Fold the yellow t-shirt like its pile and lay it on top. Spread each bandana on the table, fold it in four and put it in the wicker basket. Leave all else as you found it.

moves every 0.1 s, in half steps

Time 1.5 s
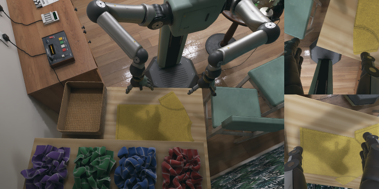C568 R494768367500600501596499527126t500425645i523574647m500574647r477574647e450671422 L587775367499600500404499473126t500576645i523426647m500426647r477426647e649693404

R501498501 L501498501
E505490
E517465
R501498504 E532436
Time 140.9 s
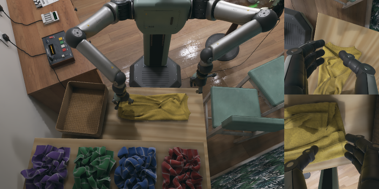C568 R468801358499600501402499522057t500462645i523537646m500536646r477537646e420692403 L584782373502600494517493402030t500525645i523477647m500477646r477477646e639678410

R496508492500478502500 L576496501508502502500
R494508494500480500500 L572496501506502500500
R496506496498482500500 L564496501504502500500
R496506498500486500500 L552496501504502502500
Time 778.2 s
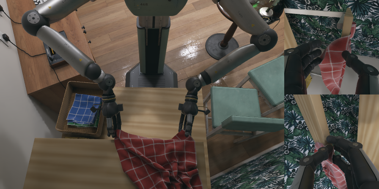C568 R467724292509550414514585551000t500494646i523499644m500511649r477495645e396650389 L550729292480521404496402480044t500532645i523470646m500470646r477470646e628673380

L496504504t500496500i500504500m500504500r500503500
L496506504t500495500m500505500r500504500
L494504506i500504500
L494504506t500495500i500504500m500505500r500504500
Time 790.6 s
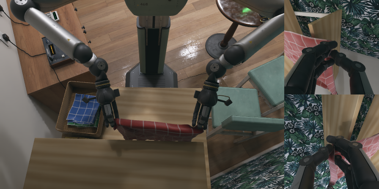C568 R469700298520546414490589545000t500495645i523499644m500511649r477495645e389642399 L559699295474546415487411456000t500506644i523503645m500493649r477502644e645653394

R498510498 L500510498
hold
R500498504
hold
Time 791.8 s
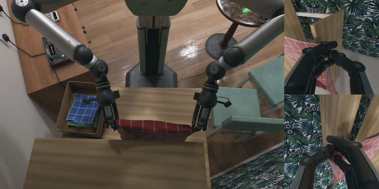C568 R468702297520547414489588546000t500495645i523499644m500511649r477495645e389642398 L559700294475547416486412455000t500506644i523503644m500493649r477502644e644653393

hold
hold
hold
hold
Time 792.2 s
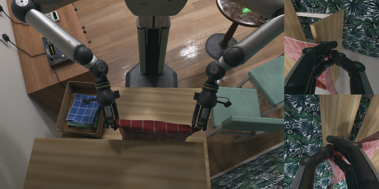C568 R468702297520547414489588546000t500495645i523499644m500511649r477495645e389642398 L559700294475547416486412455000t500506644i523503644m500493649r477502644e644653393

hold
hold
hold
hold
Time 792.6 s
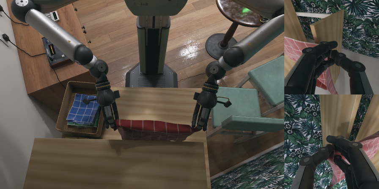C568 R468702297520547414489588546000t500495645i523499644m500511649r477495645e389642398 L559700294475547416486412455000t500506644i523503644m500493649r477502644e644653393

hold
hold
hold
hold
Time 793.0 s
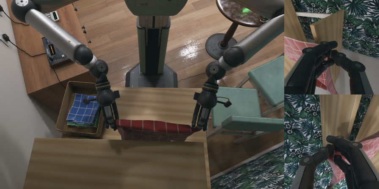C568 R468702297520547414489588546000t500495645i523499644m500511649r477495645e389642398 L559700294475547416486412455000t500506644i523503644m500493649r477502644e644653393

hold
hold
hold
hold
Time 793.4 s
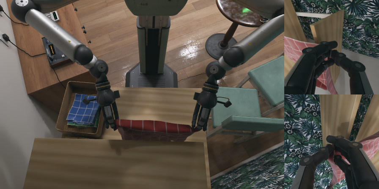C568 R468702297520547414489588546000t500495645i523499644m500511649r477495645e389642398 L559700294475547416486412455000t500506644i523503644m500493649r477502644e644653393

hold
hold
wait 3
R500504500 L500502500
R500510498500502500500 L500506498
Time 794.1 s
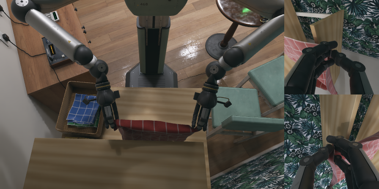C568 R468702297520547414489588546000t500495645i523499644m500511649r477495645e389642398 L559700294475547416486412455000t500506644i523503644m500493649r477502644e644653393

R500516496 L500510496500498500500
R500520494500502500500 L500512494
R498524492500504500500 L500516494502496500500
R500526494502504500500 L500520494502496500500
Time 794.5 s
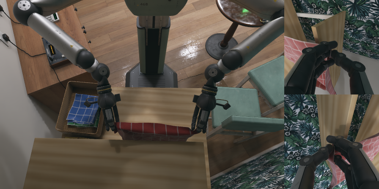C568 R468707295518548414490588547000t500495645i523499644m500512649r477495645e391644395 L559704292476548415487412454000t500506644i523503644m500493649r477502644e643654391

R500530494502504500500 L500522494502496500500
R500534494502504500500e516512480 L502524494502494500500
R498538496502506500500e518510478 L500528496502494500500
R500538496502506500500 L500532498502494498500
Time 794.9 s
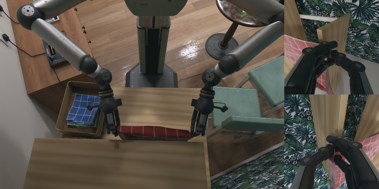C568 R468715293515549414492587549000t500495645i523499644m500512649r477495645e394647392 L559710290479549416489413452000t500506644i523503644m500493649r477502644e641657389

R500540500502506500500 L500534500
R500542502 L500536504502496500500
R500538508502502502500 L500536508
R498536512 L500536512502500500500
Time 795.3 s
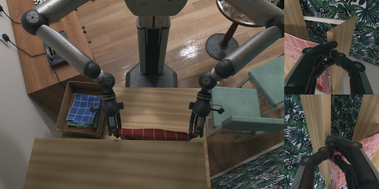C568 R468724293512551415493586550000t500495645i523499644m500512649r477495645e396651389 L559717290482550416490414451000t500506644i523503644m500493649r477502644e639660388

R500534518502500500500 L500534520504500498500
R500532526504500500500 L500532526
R501532536504500500500 L501532536504500500500
R501532542504500500500e498506500 L503530542504500500500
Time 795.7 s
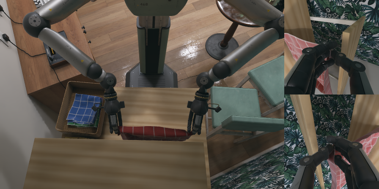C568 R468733299512553416493585553000t500495645i523499644m500512649r477495645e395654390 L559726295483553417489415448000t500506644i523503644m500493649r477502644e640663389

R503530544504500500500e498506500 L503528544504500500500
R501530542504500502500 L501532542504500498500e506508506
R501534540506500502500 L501532540504500498500e502506504
R501534538506500500500e494528508 L501534540506500500500e504508506
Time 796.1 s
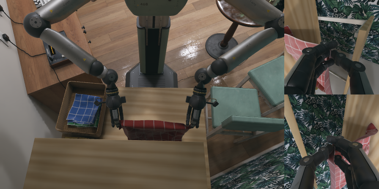C568 R468740308511556418492583556000t500495645i523499644m500512649r477495645e395656390 L559733304483556419488417445000t500506644i523503644m500493649r477502644e642665391

R503536540504500500500e492538512 L503536540506500500500
R501536542504500500500e494530510 L501534542506500498500
R501536544506500500500e498522506 L501534544506500498500
R501538544506500500500e496530510 L501536542
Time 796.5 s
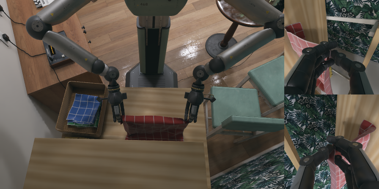C568 R469748317511560421492580559000t500495645i523499644m500512649r477495645e393662393 L560741313484560422488420441000t500506644i523503644m500493649r477502644e643667393

R501538542504500502500e494536514 L501536540504500500500
R501538542504500502500 L501538542506500500500
R503536540504500500500 L501538542506500498500
R503538542506498500500e500528508 L503538542506500498500
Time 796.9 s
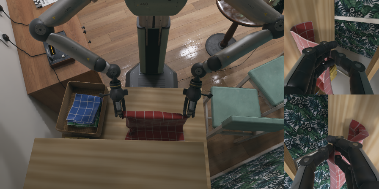C568 R469757325511563423492578562000t500495645i523499644m500512649r477495645e392668395 L560750322484563424487422438000t500506644i523503644m500493649r477502644e643671395

R503538542e496536516 L501536544
R501538542504500500500e500532512 L501536544504500500500
R499538542506500500500e500530512 L501538544506500498500
R501536540506500502500e500536516 L503538542506500498500
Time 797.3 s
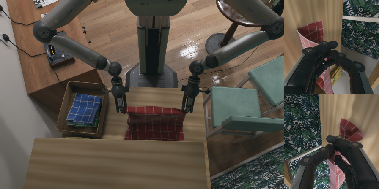C568 R469766334511566426491575565000t500495645i523499644m500512649r477495645e392675398 L560759331485566426487425435000t500506644i523503644m500493649r477502644e643674396

R501536542504500502500 L501540544506500500500
R501536540504500500500 L501538544506500500500
R501536538506500500500 L501540544506502498500
R503536540508500502500e504524508 L503540544506502498500
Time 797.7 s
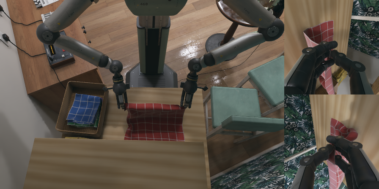C568 R470774343510569429490572569000t500495645i523499644m500512649r477495645e392681400 L560768340485570430485428432000t500506644i523503644m500493649r477502644e643679397

R503534538508500502500e502530516 L503540544506500498500
R501536538508500500500 L501542544508498498500
R501536536508500500500 L501542546508500498500e496528512
R501534536508500502500 L501542546508500500500e498532518
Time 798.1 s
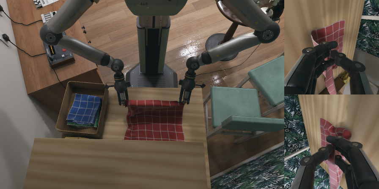C568 R470782351510574433490567573000t500495645i523499644m500512649r477495645e393686403 L561778350486574434484433428000t500506644i523503644m500493649r477502644e641684399

R503534538508500502500 L503542546508500500500
R501534538508500502500 L501542546508500498500
R501534536508500502500 L501542546508500498500
R501534536508500500500 L501540544506500498500e496532522
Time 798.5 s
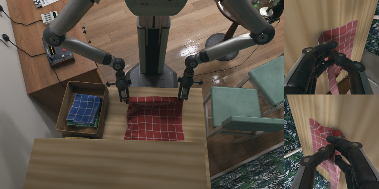C568 R470789358509577437489563577000t500495645i523499644m500512649r477495645e395690403 L561786358487577438484437424000t500506644i523503644m500493649r477502644e640689401

R501534538508500500500 L501540544506500498500e496532524
R501534540508500502500 L503540546508500498500
R501534538506500502500e506526514 L501536544508500500500
R501534538506500502500e502530522 L501536542506500500500
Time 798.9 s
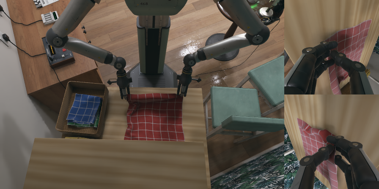C568 R471798367508581443489558581000t500495645i523499644m500512649r477495645e396694405 L561797369488581443483442420000t500506644i523503644m500493649r477502644e639696404

R503532538504500500500e504526518 L501534542504500498500
R501530538504500500500 L501532540504500498500e492524516
R501528534504500500500 L501528536504500500500e498524526
R500524532 L503524534504500500500e498520520
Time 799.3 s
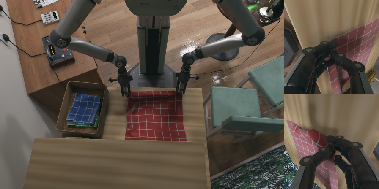C568 R471805375508583446488555583000t500495645i523499644m500512649r477495645e398699408 L561804377488583446483445418000t500506644i523503644m500493649r477502644e637701408

R500522528502500500500e506520514 L502520528e494514510
R502520524e502522524 L500518524502500500500
R500516522502500500500e502518520 L498516522
R500512520502500500500 L500514520502500498500
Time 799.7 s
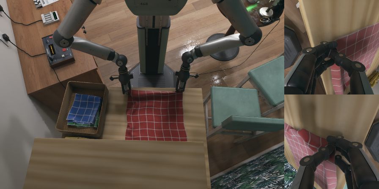C568 R471810381508584447488554584000t500496645i523499644m500512649r477495645e399704412 L562808383489584447483446418000t500506644i523503644m500493649r477502644e636704409

R500510514 L500508514
R500508512 L500506510
hold
R500500504 L500500504
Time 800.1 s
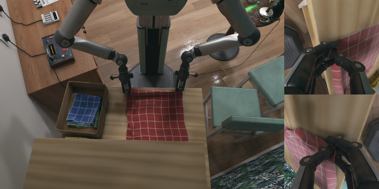C568 R471812383508585447488553584000t500496645i523499644m500512649r477495645e399705412 L562810385489585448482447417000t500506644i523503644m500493649r477502644e635705410

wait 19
Rt500511494i500501500r500500499
R500498504t500503497i500507502m500493496r500507501 L500498504t500498498i500493501m500504497r500493501
R500496508t500487499i500518502m500505497r500515501 L500496508t500512500i500480502m500490498r500483502
R500496510t500477500i500526502m500514497r500528502 L500496510t500521501i500474502m500483498r500479502e506502514
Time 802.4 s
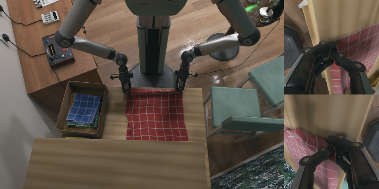C568 R471811384508585447488553584000t500495644i523504645m500512648r477500645e399705412 L562810385489585448482447417000t500508644i523498645m500492648r477497645e635705410

R500494510t500475500m500516498r500523501 L500494512t500523501i500480502m500484499r500476502e508504520
R500494512t500483501i500515501m500512500r500519501 L500492512t500516501i500484501m500485500e508502518
R500492514500500502500r500510500 L500492512500500500500t500508500m500492500r500490500
R500490512e494502510 L500490512
